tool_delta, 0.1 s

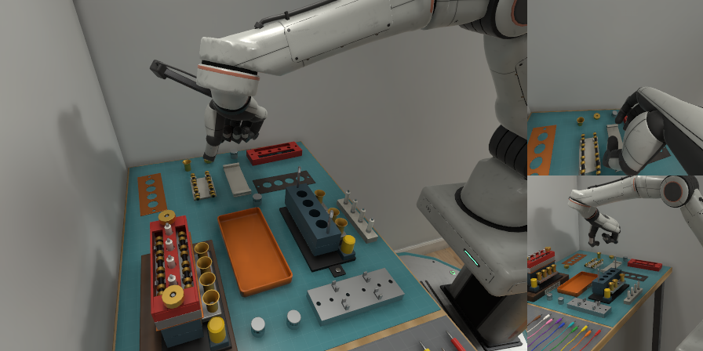R -103 356 589, -28 95 12, 25 -5 97, 17, tips 24 40 155, 24 94 157, 9 62 105, -14 58 94, -31 56 84. Base. Camera 462, 1 59 81, 100 -1 0

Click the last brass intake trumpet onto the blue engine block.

R539515538496504509499t500499501i500499501m500500500r500500500l500500500 B500500500
